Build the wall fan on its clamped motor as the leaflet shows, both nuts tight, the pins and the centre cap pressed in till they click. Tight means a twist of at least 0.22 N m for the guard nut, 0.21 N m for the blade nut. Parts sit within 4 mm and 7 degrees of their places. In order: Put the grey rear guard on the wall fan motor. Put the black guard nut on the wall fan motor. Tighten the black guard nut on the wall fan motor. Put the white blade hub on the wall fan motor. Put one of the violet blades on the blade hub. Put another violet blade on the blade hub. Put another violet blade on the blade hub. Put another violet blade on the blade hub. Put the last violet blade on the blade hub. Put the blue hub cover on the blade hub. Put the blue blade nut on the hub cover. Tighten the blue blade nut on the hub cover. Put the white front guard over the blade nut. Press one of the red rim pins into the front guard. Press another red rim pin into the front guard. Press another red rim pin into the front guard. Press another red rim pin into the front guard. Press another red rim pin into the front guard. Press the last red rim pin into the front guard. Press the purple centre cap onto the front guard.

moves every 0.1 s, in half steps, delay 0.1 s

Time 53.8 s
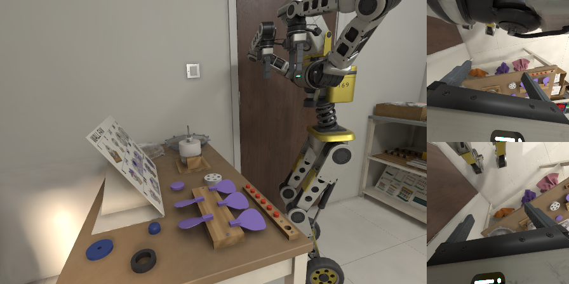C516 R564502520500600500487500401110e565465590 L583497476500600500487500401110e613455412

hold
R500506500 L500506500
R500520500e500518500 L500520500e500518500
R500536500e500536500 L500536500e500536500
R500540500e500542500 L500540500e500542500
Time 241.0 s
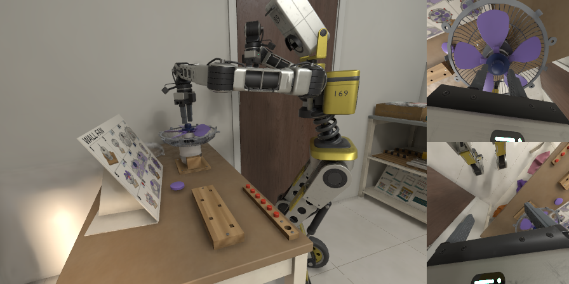C516 R544504495500600500461500408110e563466562 L468540479500600500534500594042e506495419

R500456500e500456500 L499456501e500458503
R500458500e500458500 L500460500e500458500
R500460500e500460500 L500458500e500458500
R500466500e499462501 L500464500e500462500
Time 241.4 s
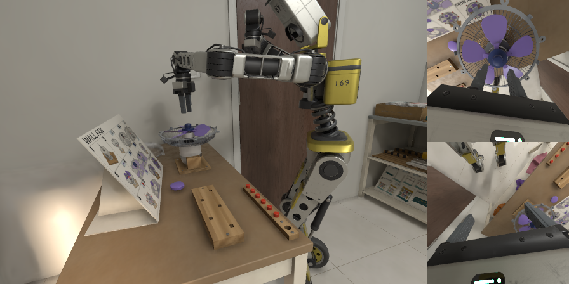C516 R544493495500600500461500408110e563456562 L468530479500600500534500594042e506486419

R500478500e497470503 L500480500e499470499
R500494500
hold
hold
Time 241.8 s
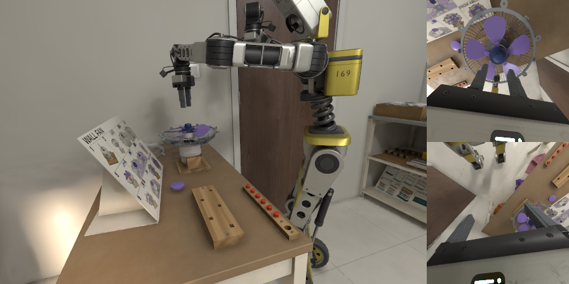C516 R544490495500600500461500408110e563452562 L468526479500600500533500594042e506482419

hold
hold
L500498500
R501500496499502499500
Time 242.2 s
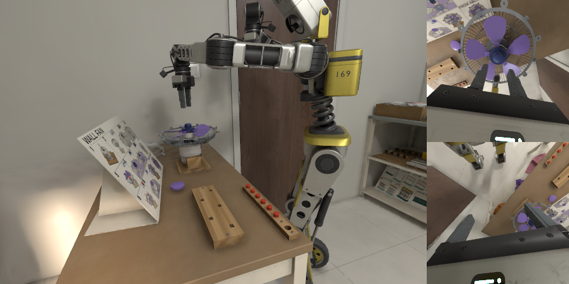C516 R544490495500600500461500408110e563452562 L468526479500600500533500594042e506482419

R505500491493504496500
R510502484487506493500e502504507
R514502480484510490500e503504508
R518500473480514486500e503506511
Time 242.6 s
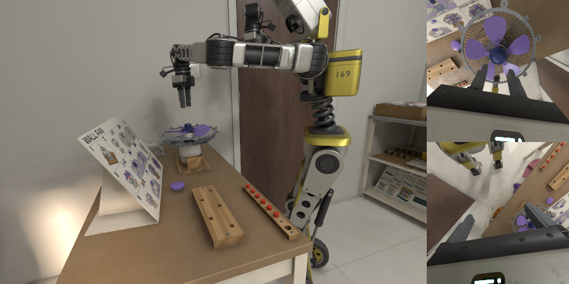C516 R546490492505600492456495410110e563453563 L468526479500600500533500594042e506482419

R520498464474516484500e500510514
R525494460470520479500e500512517
R527488454467524474500e502512518
R527480451464528468500e502514518
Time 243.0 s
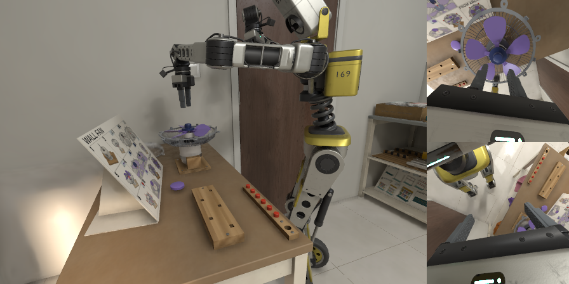C516 R550489484515595472444485419110e563455566 L468526479500600500533500594042e506482419

R527470448462532464500e503516523
R524458446459536458500e503518523
R517446447458540451500e503522525
R510436452458544443500e505524527
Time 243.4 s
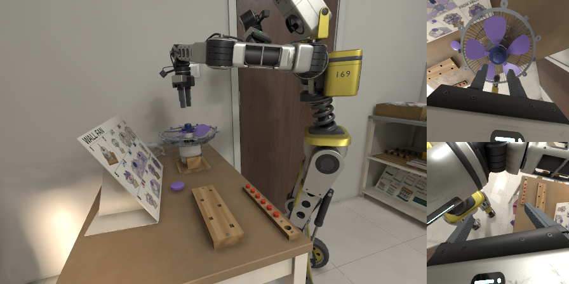C516 R556481472529575440420484442110e564458570 L468526479500600500533500594042e506482419

R499426458456546436500e506524528
R484416465456548430500e508526530
R464412477457550423500e509528531
R446412490459550416500e511528529
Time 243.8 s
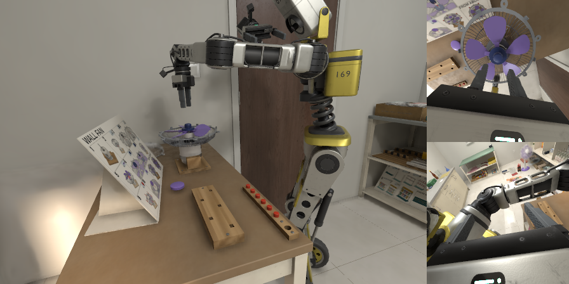C516 R552462463527529408405523479110e566464578 L468526479500600500533500594042e506482419

R428418506458550410500e511530529
R408428520457550406500e512532531
R392444538457548403500e513530529
R380468556457548398500
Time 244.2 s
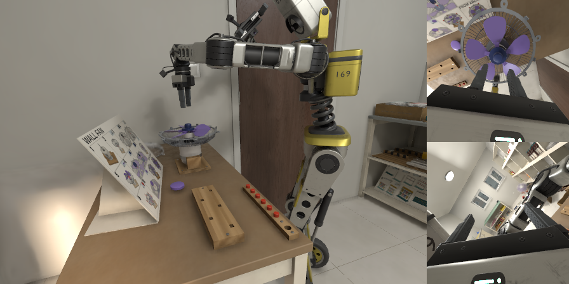C516 R533446468494488401439579494110e569470584 L468526479500600500533500594042e506482419

R374494571458548396500
R374524582458548396500
R380552593457550398500
R393580603457550398500
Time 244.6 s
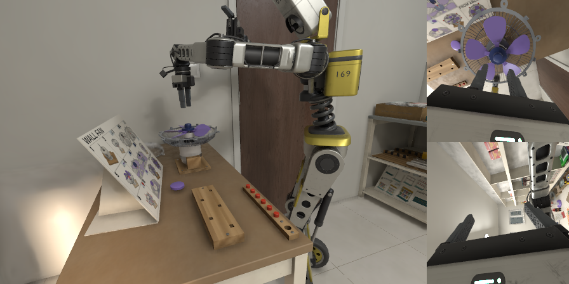C516 R506450486445482419508596473110e573476590 L468526479500600500533500594042e506482419

R412602607458550399500
R433622608463552403500
R458636607464552407500
R485644602467552410500
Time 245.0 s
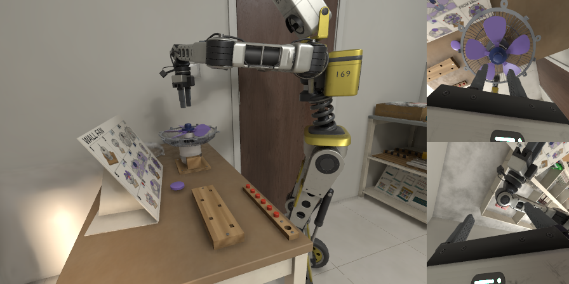C516 R491477510416515448550556434110e578482596 L468526479500600500533500594042e506482419

R511646599471552414500
R534642591477552417500
R554632582481552421500e519518512
R568622574484548427500e519524512
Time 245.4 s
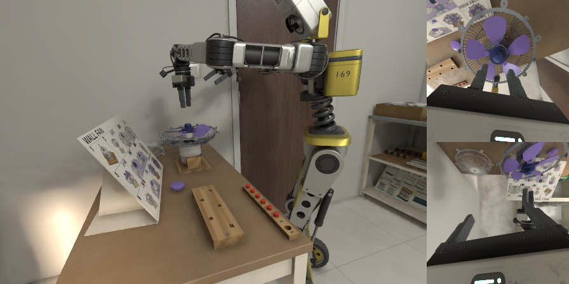C516 R496504528422555471543514411110e583485599 L468526479500600500533500594042e506482419

R579608565490546432500
R589592557494542436500
R592578549497538442500
R589562543500534448500e514510508
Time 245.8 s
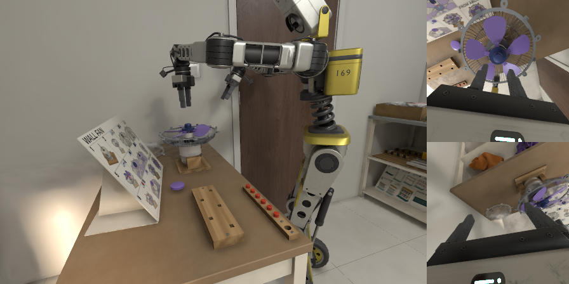C516 R517529543456589489506491401110e589489602 L468526479500600500533500594042e506481418

R584548536502530452500e511512505
R578536531503526459500e510508504
R568526527505520466500e513506504
R557518521504516470500e510510504
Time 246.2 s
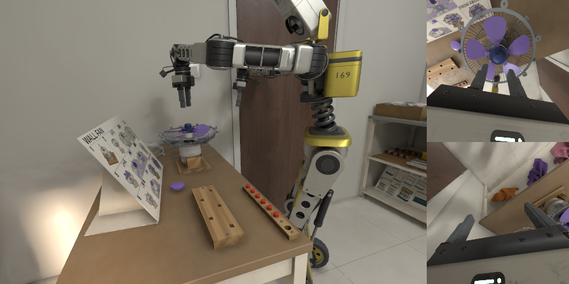C516 R533538549482598496485494401110e591491604 L468526479501600500533500594042e506482419

R546514516504514476500
R536510512504510482500
R523504508503506489500
R513502504
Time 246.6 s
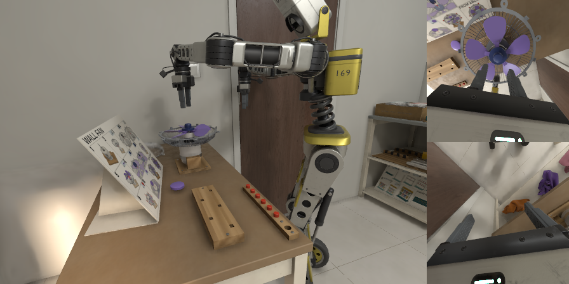C516 R543540553499600500475499403110e594493604 L468526479501600500533500594042e506481418

R504500501501502499500
R500500500501500499500
hold
hold
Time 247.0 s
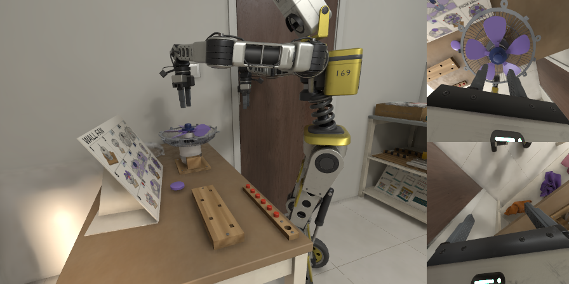C516 R544541553500600500474500403110e594493604 L468526479500600500533500594042e506481418

B501500498
B504500489
B508500475
R500500503 L499502504 B514499461
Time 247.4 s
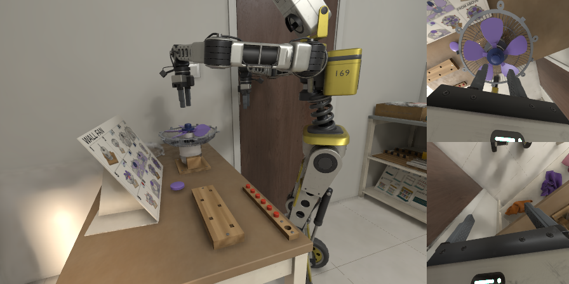C516 R545540556500600500471500404110e597493606 L466526485500600500537500593042e502481423

B519499449
R500502503 L499500504 B522499439
B523499432
B524498430
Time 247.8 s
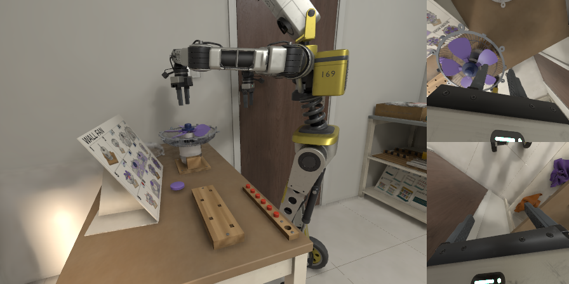C516 R550541569500600500457500410110e607493610 L462526511501600500551500586042e490481441

R501500501 L501500501 B524498432
B523499436
B520499444
B516499455
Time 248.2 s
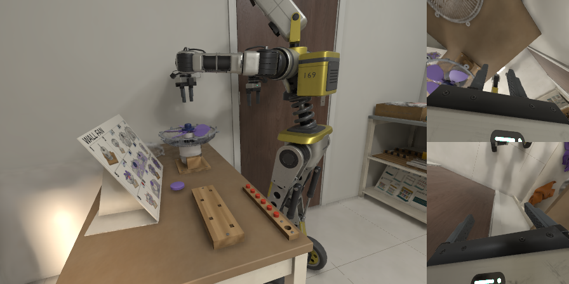C516 R562541587500600500438500422110e629493613 L463526550500600499569500573042e473481479

L500498497 B511500469
R499500499 B505500483
R497498497 L498500493
hold
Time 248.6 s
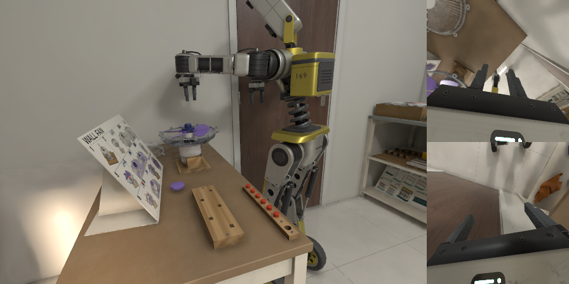C516 R566541591500600500433500426110e634493613 L465526560500600499573500568042e470481489

hold
L500500503
hold
hold
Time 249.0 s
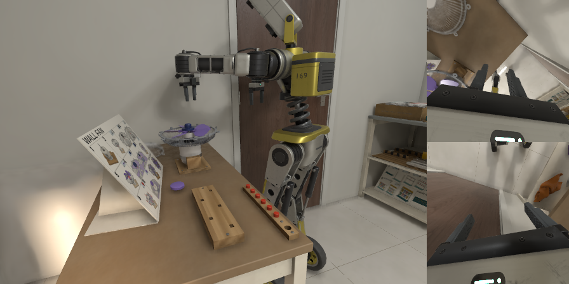C516 R566540590500600500433500426110e634493613 L465526559500600500573500568042e470482488

hold
L494508494500486500500
L488514489500470500500
L486518486500464500500
L484518488500462500500
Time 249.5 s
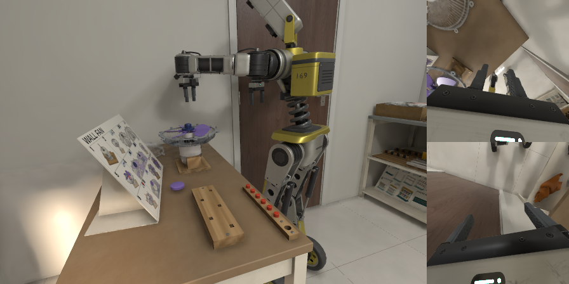C516 R566540590500600500433500426110e634493613 L463528558500600500562500578042e470483487

L486518489500462500500
L486518489500462500500
L486518486500462500500
L486516486500462500497
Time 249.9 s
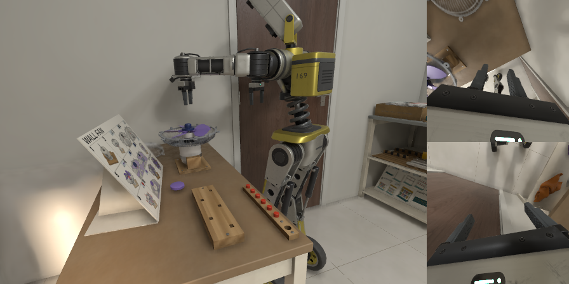C516 R566540590500600500433500426110e634493613 L460532556501600500540500592042e469485485

L487516488500462500500
L486518486500462500496e497502489
L486518486500462500500e497502489
L486518489500464500500e498506490
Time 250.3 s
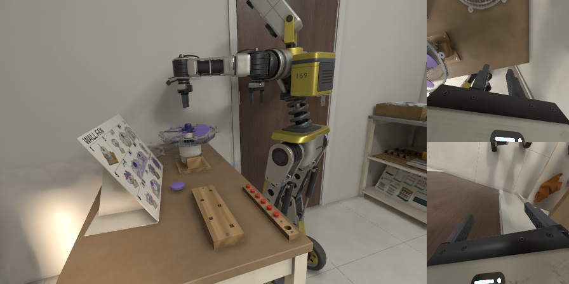C516 R566540590500600500433500426110e634492613 L457536553501600500512500599038e468486482

L486518489500464500500e498508490
L486516486500462500500e498502487
L486518486500462500500e498504484
L484516488500462500497
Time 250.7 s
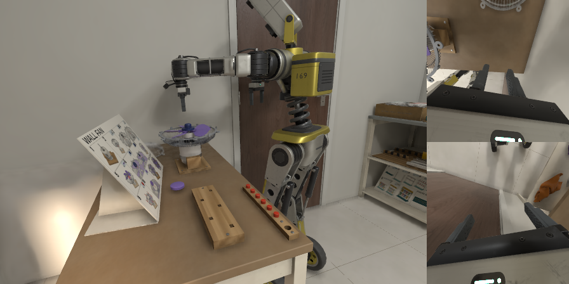C516 R566540590500600500433500426110e634493613 L454540550501600500483500598038e468487479

L484518488500462500500
L486518486500462500500
L487518488500462500500
L486518489500464500500
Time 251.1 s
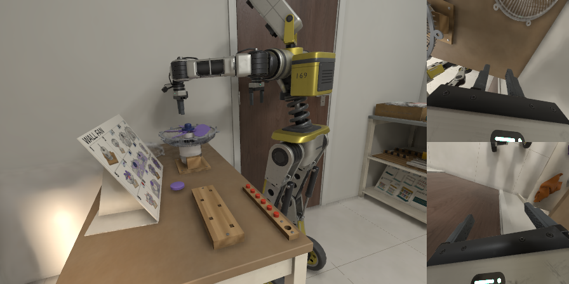C516 R566540590500600500433500426110e634493613 L451544547501600500454500589035e468489477

L486518486500464500500
L486518486500462500500
L486516489500462500500
L486518489500462500500
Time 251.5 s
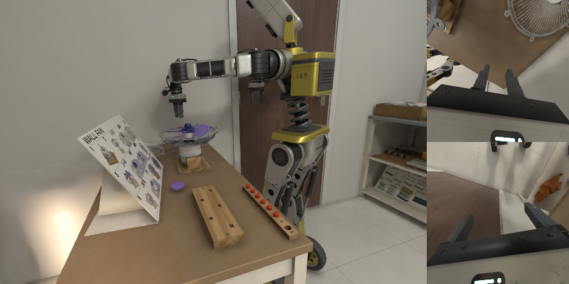C516 R566540590500600500433500426110e634493613 L447548544501600501431500572035e467491475

L486518486500462500500
L486518486500462500500
L486518486500464500500e498502496
L486518486500464500500e498500496
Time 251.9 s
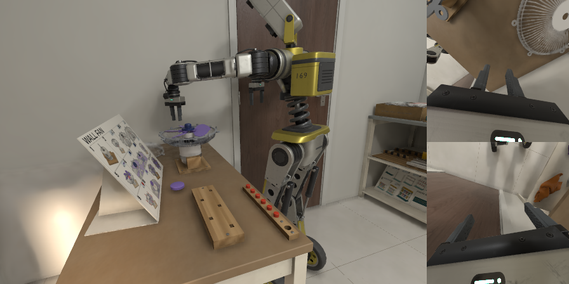C516 R566540590500600500433500426110e634493613 L444552541501600501413500549035e467493473

L487516488500462500500e500502492
L487518488500462500500
L484516488500462500500
L484518488500462500500
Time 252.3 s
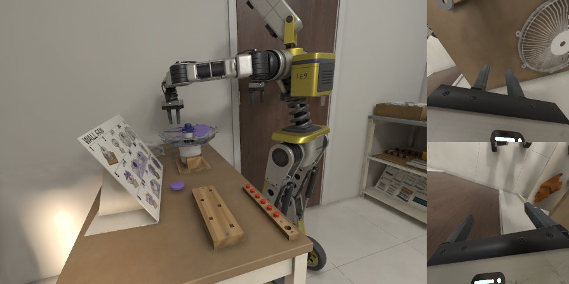C516 R566540590500600500433500426110e634493613 L441556538500600501402500518035e467494471

L486518486500464500500
L486516486500464500500
L486518486500462500500
L487518488500462500500
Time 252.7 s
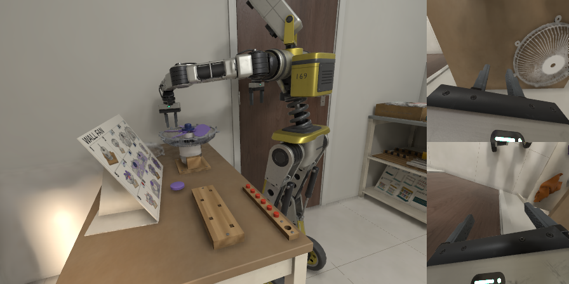C516 R566540590500600500433500426110e634493613 L438559536500600501400500493035e467495470

L486518489500462500500
L484518488500462500500
L487518488500464500500
L486516486500464500500
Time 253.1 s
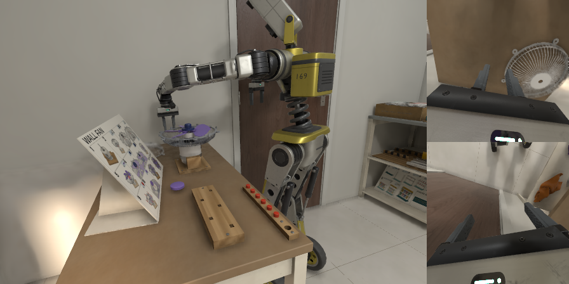C516 R566540590500600500433500426110e634493613 L434564533500600501407501464035e468497469

L486518486499462499500e500500503
L484518488499462499500
L486516489500462500500
L487518488499462501500
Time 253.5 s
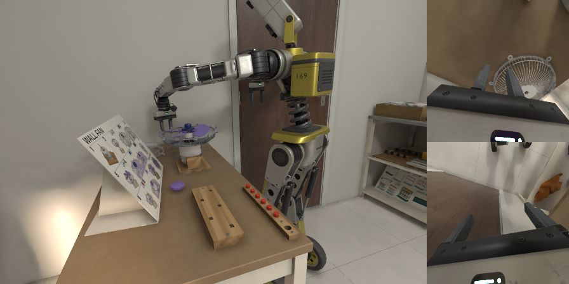C516 R566540590500600500433500426110e634493613 L431568530501600501424501435035e468498470

L486518486499462501500
L486518489500464500500
L487518488500464500500
L486518486500462500500
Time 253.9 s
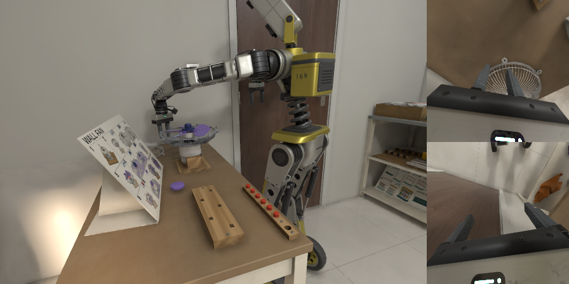C516 R566540590500600500433500426110e634493613 L428572527500600500442500418035e468500470

L484516488501462501500
L486518489500464500500
L488526489500472500500
L493530493500480500500
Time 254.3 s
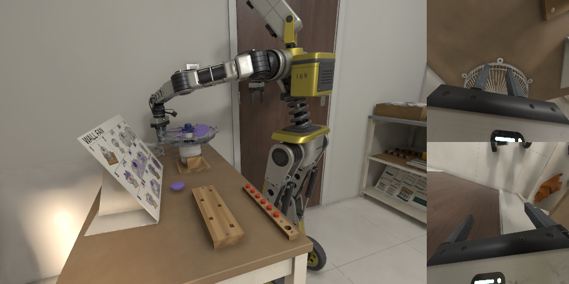C516 R566540590500600500433500426110e634493613 L425575524500600500468500405035e468502470

L496520496500490500500
hold
hold
hold
hold
